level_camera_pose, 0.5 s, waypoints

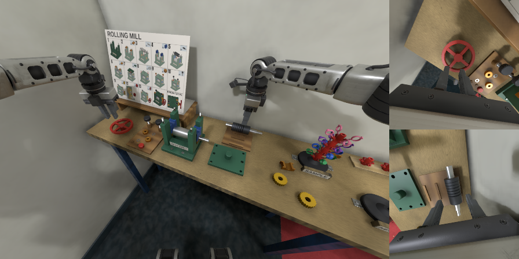R 222 358 442, 0 100 0, 36 0 93, 55. L -363 351 449, 0 100 0, 100 0 1, 24. Base. Camera 1292, 0 70 72, 100 0 0
R555589361500600500536500593055 L409588362500600500600500501024 B500500500

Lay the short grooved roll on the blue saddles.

R555605361500600500539500592055
